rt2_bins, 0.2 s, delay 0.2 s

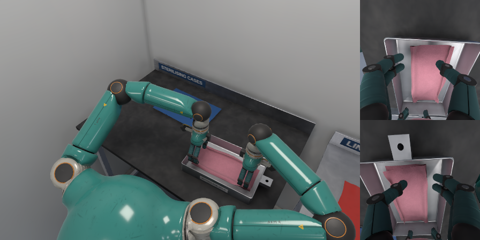R 359 -327 73, 0 0 -100, -98 20 0, 52, tips 0 -35 146, 12 34 146, -12 34 147. L 403 -125 73, 0 -1 -100, 98 -20 0, 66, tips 0 42 146, 12 -41 147, -12 -41 147. Base. Camera -199 -293 895, 65 27 -71, 36 -93 -3

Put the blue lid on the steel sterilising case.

0 129 128 132 128 128 128 148 128 128 128 128 128 128 128 128 128 128 128 132 128 128 128 121 128 128 128 128 128 128 128 128 128 128 128 128
